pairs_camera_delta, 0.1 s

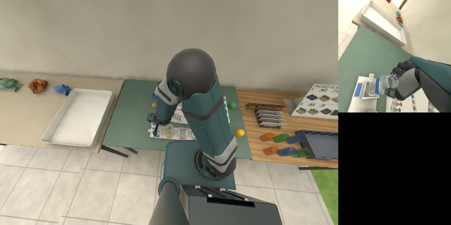R -103 71 786, 10 45 89, -79 -51 35, 35, tips 15 22 124, 25 72 125, 5 72 125. Base. Camera 904, 0 -47 -88

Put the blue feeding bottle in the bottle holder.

position x=+0 y=+4 z=+5 rotation rx=+0.0 ry=-0.3 rz=+0.2 grip=-14 thumb thumb_x=+5 thumb_y=+36 thumb_z=-13 index index_x=-3 index_y=-19 index_z=-5 middle middle_x=+1 middle_y=-18 middle_z=-6
